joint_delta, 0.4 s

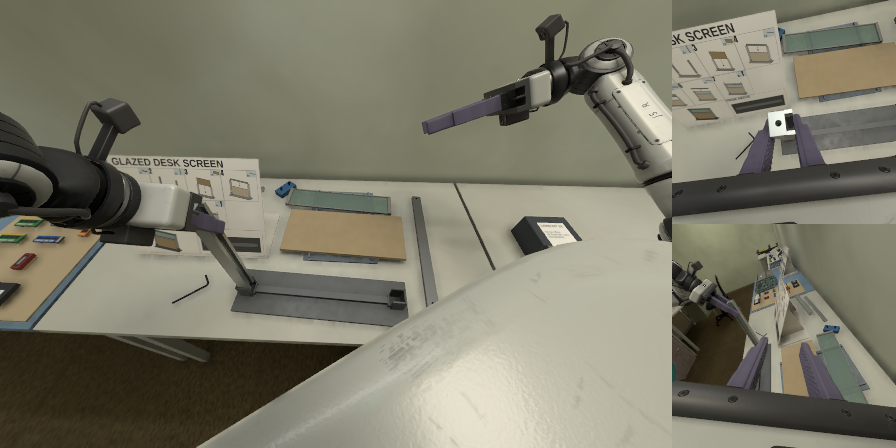R joints -8 72 33 88 -48 85 -34, 440 -413 364, 45 80 -39, 68 -59 -44, 50. L joints 73 31 -60 120 -116 94 45, 473 48 273, 42 -27 -87, -54 -84 0, 28. Torso joints 400. Base. Head -28 50. Camera 138 -36 584, 57 -30 -77, -47 -88 0

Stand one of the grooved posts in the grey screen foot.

R500500501500500500500500 L471508481506469476499472
